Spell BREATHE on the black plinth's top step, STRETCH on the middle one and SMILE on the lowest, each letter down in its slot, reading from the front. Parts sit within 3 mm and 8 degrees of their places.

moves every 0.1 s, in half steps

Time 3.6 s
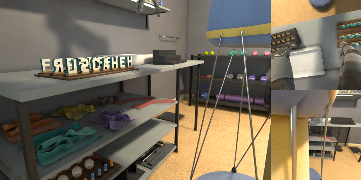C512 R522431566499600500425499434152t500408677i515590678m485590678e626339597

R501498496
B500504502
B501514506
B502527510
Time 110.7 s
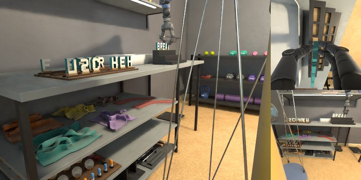C512 R569477664504600497586495450011t500482676i515516678m485516678e626346585

R501496496
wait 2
Rt500506498i500496499m500495498
Rt500500499i500499500m500499500
Rt500498500i500502500m500501500
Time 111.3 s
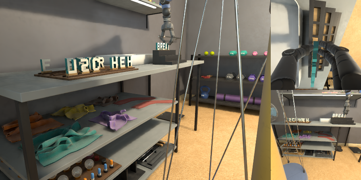C512 R569477664504600497586495450012t500482676i515517678m485516678e626346585

Rt500497500i500503500m500503500
Rt500497500i500504500m500504500
Rt500497500m500504500
Ri500503500m500504500
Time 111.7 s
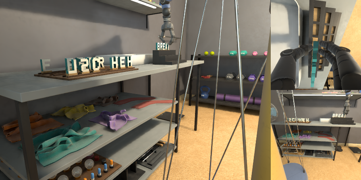C512 R569477664504600497586495450020t500478676i515520678m485520678e626346585

hold
R499486494t500499500
R496470489
R488456476e502480500
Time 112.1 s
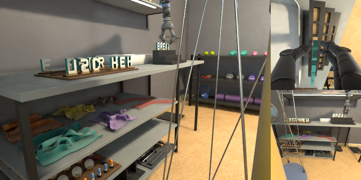C512 R568475663504600497586495449023t500476676i515522678m485522678e627344585

R474450453
R458456426
R445470401
R435486387
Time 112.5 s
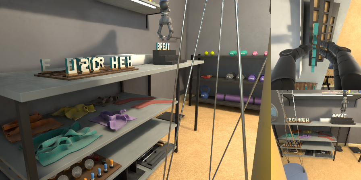C512 R560466649504600498586496449024t500476676i515522678m485522678e634339584

R434498382498502500500e500500500
R432506382e491502503
R432508382498502500500e481508505
R432510380e477510506
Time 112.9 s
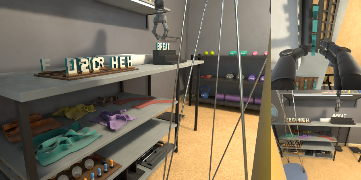C512 R546467624504600498586495448024t500476676i515522678m485522678e634339584

R434512382498502502500e468510507
R433514384498502502500e462510507
R432514382498502502500e454510508
R436520383498502500500e450516509
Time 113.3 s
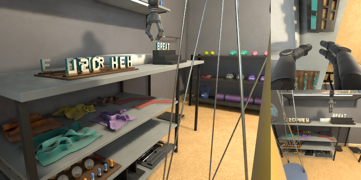C512 R532471599504600498585495447024t500476676i515522678m485522678e626340585

R434516382498504500500e438516507
R434516382e433514508
R433512384
R431510384500502502500
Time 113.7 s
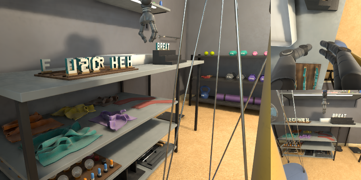C512 R518474574505600497584495446024t500476676i515522678m485522678e611343587

R434512382
R434510382498502500500
R433510384498502500500e406516493
R433512384500502500500e402512491
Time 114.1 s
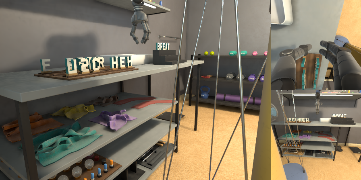C512 R504477549505600497583494444024t500476676i515522678m485522678e591347586

R433512384500502502500e403518487
R436514383500502500500e398532480
R435510387500502500500e399526476
R433516384e394528469
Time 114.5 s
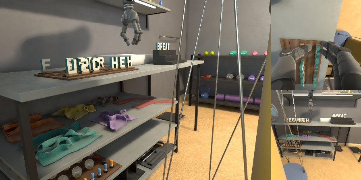C512 R490480524505600498582495443024t500476676i515522678m485522678e568351581

R434522382500502500500e391534462
R433518384e394534457
R437524387500502502500e399538451
R443526398e411536452
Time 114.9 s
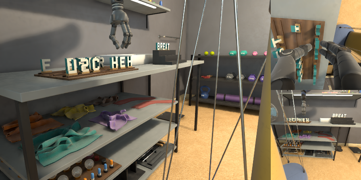C512 R476486499505600497581495441024t500476676i515522678m485522678e543359570

R453528412e425536454
R465528435
R480526464
R493516484
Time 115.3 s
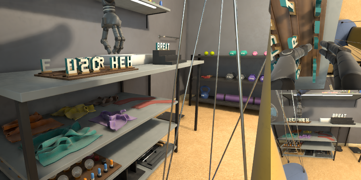C512 R468492485504600497581495441024t500476676i515522678m485522678e530365562

R499506492
hold
hold
hold
R502502500
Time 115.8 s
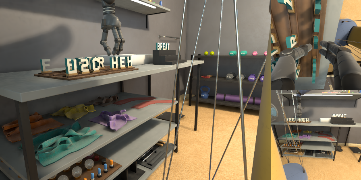C512 R468494484504600497581495441024t500476676i515522678m485522678e530366561

R506508501
R506522499
R502534498
R500540498
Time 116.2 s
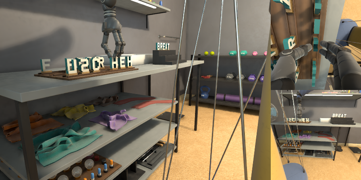C512 R469498485504600497581495441024t500476676i515522678m485522678e531370561

R500536498
R501528496
R501522496
hold
